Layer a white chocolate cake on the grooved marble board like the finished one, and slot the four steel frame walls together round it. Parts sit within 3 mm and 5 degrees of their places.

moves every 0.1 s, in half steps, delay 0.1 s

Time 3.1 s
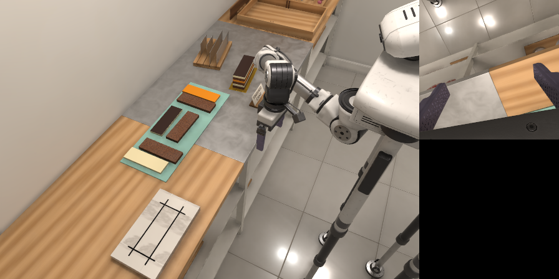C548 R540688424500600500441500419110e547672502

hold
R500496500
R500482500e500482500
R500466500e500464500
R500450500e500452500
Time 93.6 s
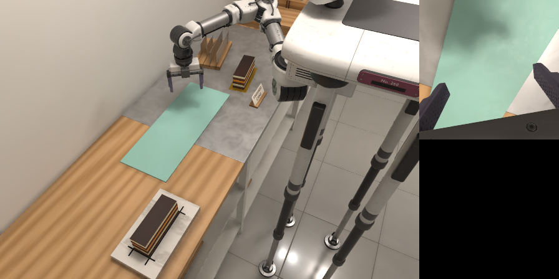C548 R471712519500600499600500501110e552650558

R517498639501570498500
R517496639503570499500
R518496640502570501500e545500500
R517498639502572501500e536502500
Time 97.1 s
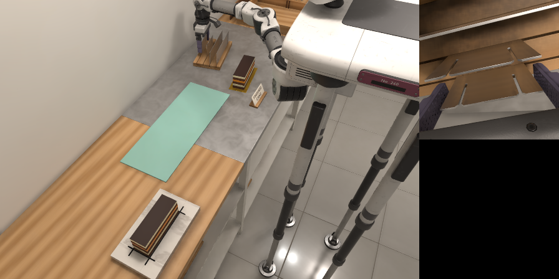C548 R486734624500600500470500405107e550667562

R500500500500500500493
hold
R500500500500500500493
hold
hold
R500500500500500500504
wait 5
R501482498
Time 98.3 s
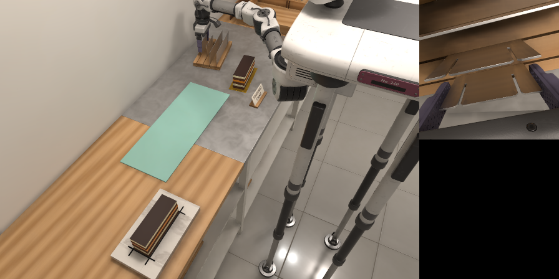C548 R486734624500600500470500405100e550667562

R501458498
R500418500
R500392496498498499500
R494378472498488499500
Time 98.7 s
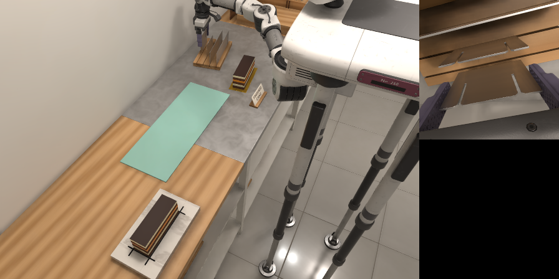C548 R486716624501600499471500404100e549660561

R492388442501472498500
R486424401501454498500
R482464369500438500500
R477492351498430499500
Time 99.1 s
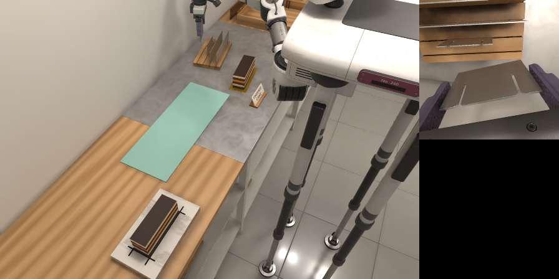C548 R483703607501600501499501400100e558648558

R476500349498428499500
R476502349498428499500
R478504350498428499500e518502500
R476502349498428499500e504520506
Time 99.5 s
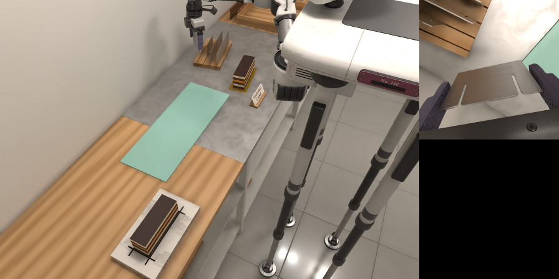C548 R477703573501600501553501415100e565645557

R476502349498428499500e492520507
R476502349498428499500
R476502349497428501500
R475502348497428501500
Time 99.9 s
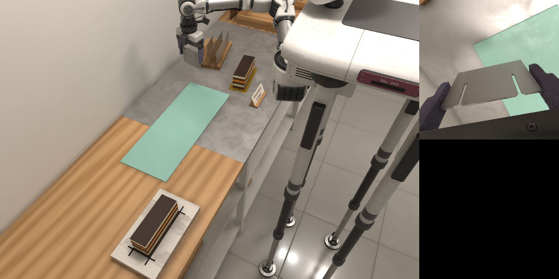C548 R473703546501600501584500446100e561647558

R475500348498428499500
R476502349498430499500
R476500349498430499500e415508490
R477500351497430501500
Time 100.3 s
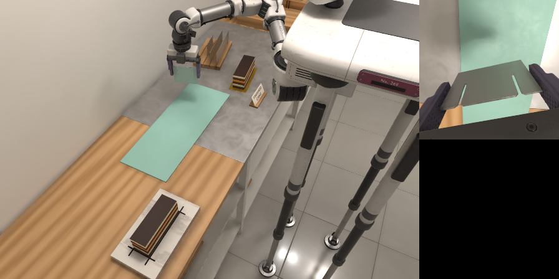C548 R467703516501600501600500493100e547647556

R475500350499428502500
R475500350500428500500
R477498351500430500500
R477500351498430499500e383506443
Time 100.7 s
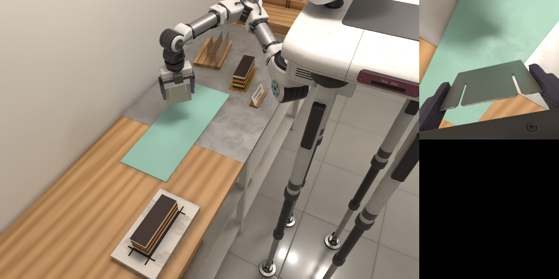C548 R462703482500600501588499547100e525646549

R477500351498430499500e383512431
R477500351498430499500
R477498351500430500500
R477498351499430502500
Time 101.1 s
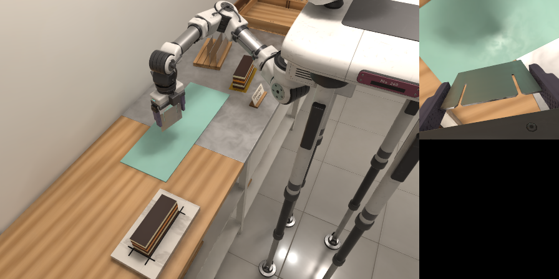C548 R457703455501600501559499580100e501648533

R475498350499428502500
R475500352498430499500
R476500353498430499500
R477498351497430501500
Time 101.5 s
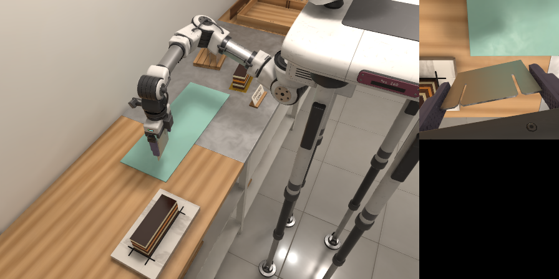C548 R452703425501600501513499599100e484650508

R475498350499428502500
R475498352499430502500
R475498352499430502500
R475498352497430501500
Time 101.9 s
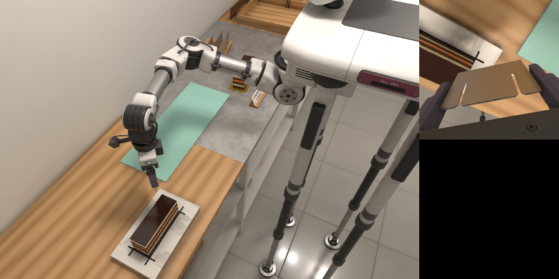C548 R447703391501600502458499591100e476653479

R475498352498430499500
R473500356497432501500
R475502364499436502500
R479508388499446502500
